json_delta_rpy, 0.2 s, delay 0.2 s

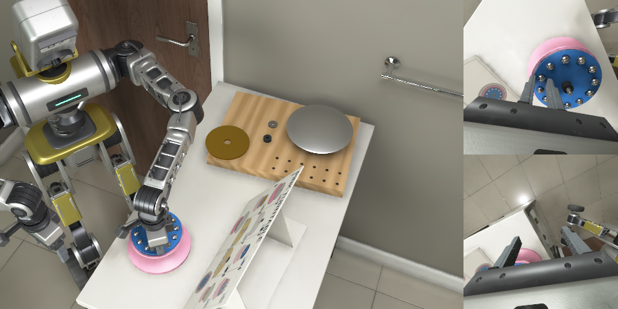R 443 -210 173, 0 0 -100, -93 -36 0, 82. L 541 31 92, 0 0 -100, -95 31 0, 22. Base. Camera 1226 -179 1307, -53 34 -77, 55 84 -1

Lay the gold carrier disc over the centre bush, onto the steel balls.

{"left": {"position": {"x": 0.1, "y": -0.1, "z": 35.8}}}
